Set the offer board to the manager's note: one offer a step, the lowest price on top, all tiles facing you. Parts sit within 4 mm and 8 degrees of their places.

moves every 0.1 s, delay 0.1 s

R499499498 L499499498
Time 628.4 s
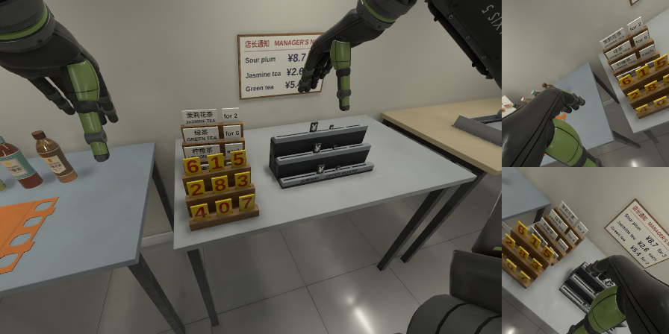C537 R534533353501600499457501590096t515488623i521606624m504606625r487607622l472604602e602529308 L448533316501600500543500410096t515512623i521394624m504394625r487393622l472396602e400506248 E475537

R499496498 L499496498
R499489498e500491500 L500489498e501491501
R500480498e500482500 L500481498e501482501
R500474499e500477500 L500475499e501477500
R499475499e499477501 L499475499e501478500
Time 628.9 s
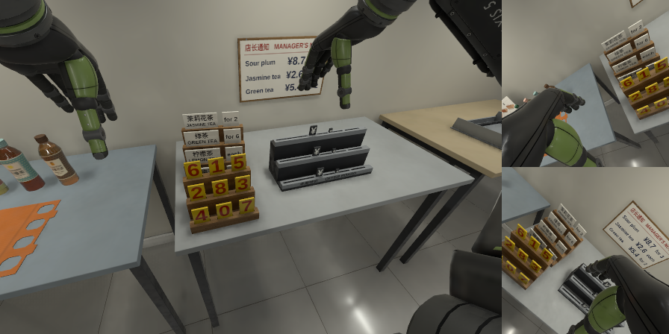C537 R534532353501600499457501590096t515488623i521606624m504606625r487607622l472604602e601528308 L448532316500600500543500410096t515512623i521394624m504394625r487393622l472396602e401506248 E475537

R499477498e499479501 L499477498e501479501
R499479498e501480500 L499480498e500480501
R500485498e503484499 L500486498e498482501
hold
hold
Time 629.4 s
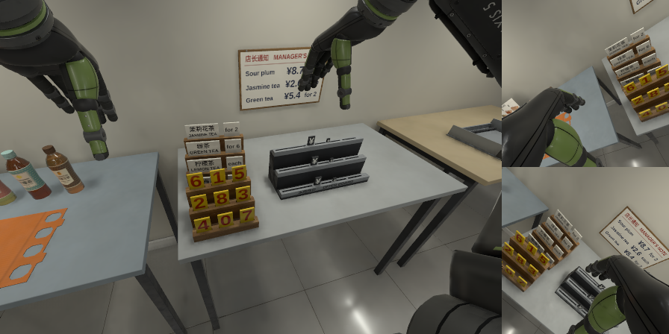C537 R534533353501600499457501590096t515488623i521606624m504606625r487607622l472604602e602529308 L449533316501600500543500410096t515512623i521394624m504394625r487393622l472396602e400506247 E475537

hold
hold
L499498498
B500499499
B501495497
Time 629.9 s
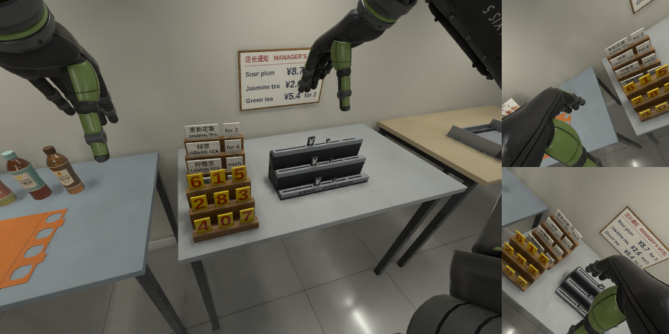C537 R535533353501600499457501590096t515488623i521606624m504606625r487607622l472604602e602529308 L449533316501600500543500410096t515512623i521394624m504394625r487393622l472396602e400506248 E475537

B503488492
B505480487
B506472481
B507465477
B509459473
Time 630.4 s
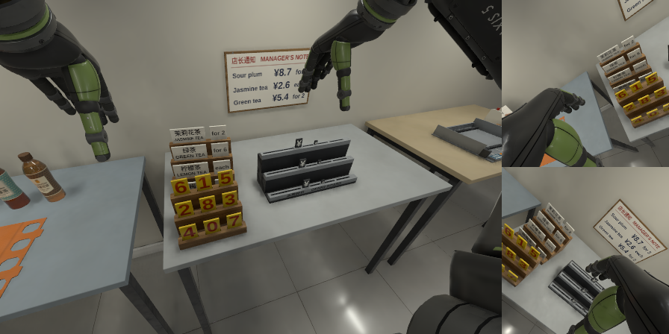C537 R535533353501600499457501590096t515488623i521606624m504606625r487607622l472604602e603529309 L449533316501600500543499410096t515512623i521394624m504394625r487393622l472396602e402506248 E475537

B510454470
B510449466
B511445463
B511442461
B512441460
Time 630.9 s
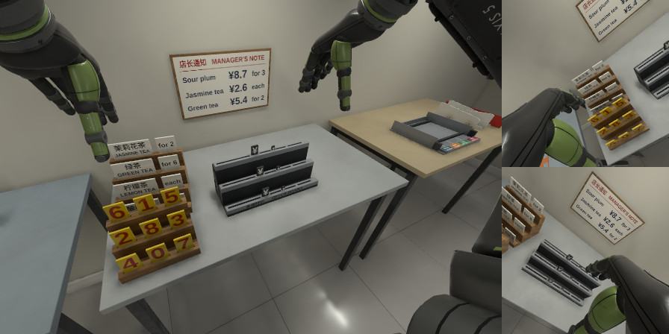C537 R535533353501600499457501590096t515488623i521606624m504606625r487607622l472604602e603529308 L449533316501600500543499410096t515512623i521394624m504394625r487393622l472396602e401506248 E475537

B512440460
B512439460
B511440461
B511443462
B511447464
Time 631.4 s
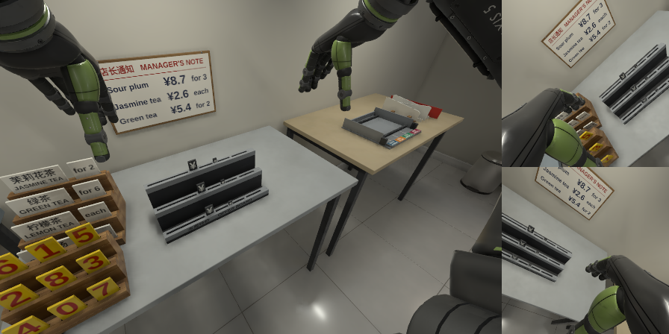C537 R535533353501600499457501590096t515488623i521606624m504606625r487607622l472604602e602529307 L449533316500600500543499410096t515512623i521394624m504394625r487393622l472396602e400506247 E475537

B510451467
B509456471
B508462475
B507468479
B506475483
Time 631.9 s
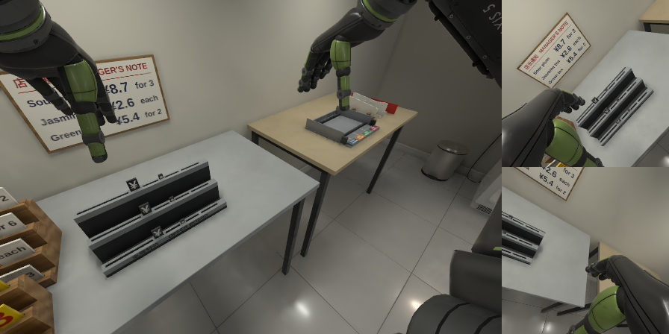C537 R534533353501600499457501590096t515488623i521606624m504606625r487607622l472604602e601529307 L448533315500600500543499410096t515512623i521394624m504394625r487393622l472396602e399506246 E475537

B504483488
B502491493
hold
hold
hold
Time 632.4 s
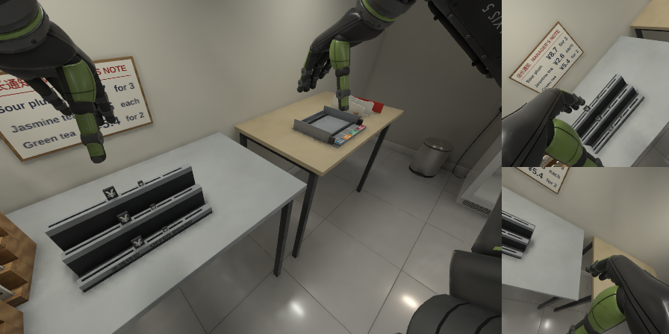C537 R534533353501600499457501590096t515488623i521606624m504606625r487607622l472604602e601528308 L448533315501600500543500410096t515512623i521394624m504394625r487393622l472396602e399506247 E475537

hold
hold
hold
hold
hold
